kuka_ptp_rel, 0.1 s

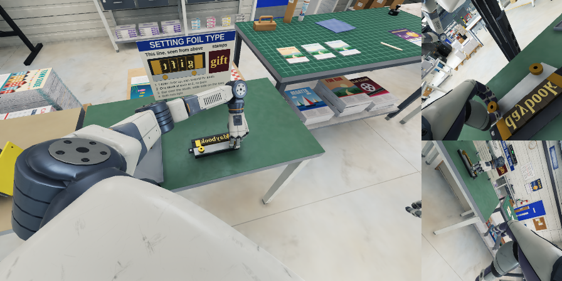R joints -5 55 15 124 74 -67 -47, 469 -340 209, 41 -12 -91, 48 87 10, 96, tips 15 -12 123, 21 106 124, 4 106 125, -13 107 122, -28 104 102. L joints 49 34 -51 67 89 -102 -111, 513 231 46, 0 -1 -100, 72 70 0, 17, tips 19 -33 124, 24 -65 125, 4 -64 125, -10 -43 56, -22 -42 51. Torso joints 797. Base. Head 37 54. Camera 109 44 649, 47 36 -81, 60 -80 0

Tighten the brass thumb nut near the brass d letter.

R: PTP_REL {A1 -0.04, A2 0.00, A3 0.04, A4 0.09, A5 -0.03, A6 -0.02, A7 0.06}
L: PTP_REL {A1 0.54, A2 -0.48, A3 -0.67, A4 -0.43, A5 -0.58, A6 -0.92, A7 -1.45}
L: GRIP(1.8)
